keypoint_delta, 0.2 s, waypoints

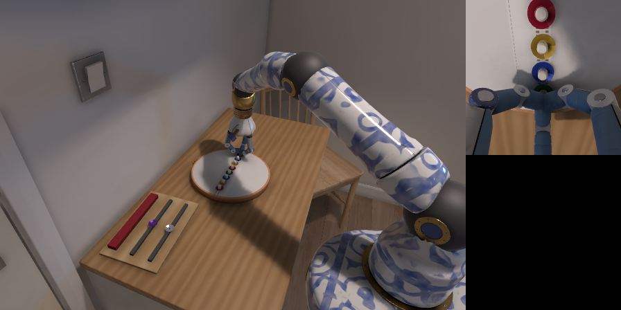R 43 591 848, 0 100 0, -62 0 78, 0, tips 0 -6 131, 5 4 131, -6 3 132. Base. Camera 626, 2 58 82, 100 -3 0

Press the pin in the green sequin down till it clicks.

R502500498500500497492499508t500506493i489492487m513493487 B500500500
